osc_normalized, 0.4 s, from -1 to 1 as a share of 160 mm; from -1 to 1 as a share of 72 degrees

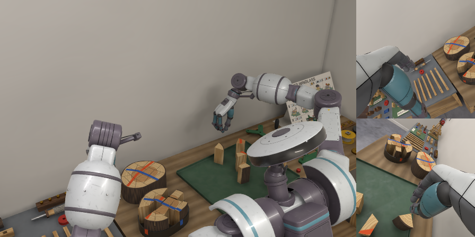R 783 -295 243, -4 -2 -100, 5 100 -2, 2, tips 22 47 154, 29 70 155, 6 69 155. L 434 477 515, 0 0 -100, -100 0 0, 119, tips 21 14 152, 30 -130 154, 6 -130 154. Base. Camera -606 812 1368, 73 -44 -52, -52 -85 -1

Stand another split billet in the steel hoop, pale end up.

[0.007, -0.087, -0.057, -0.003, -0.006, -0.075, 0.80, 0.001, -0.068, 0.001, 0.003, 0.063, 0.005, 0.000, 0.085, 0.004, 0.000, 0.000, 0.000, 0.000, 0.000, 0.000, -1.00, 0.000, 0.000, 0.000, 0.000, 0.000, 0.000, 0.000, 0.000, 0.000, 0.000, 0.000, 0.000]
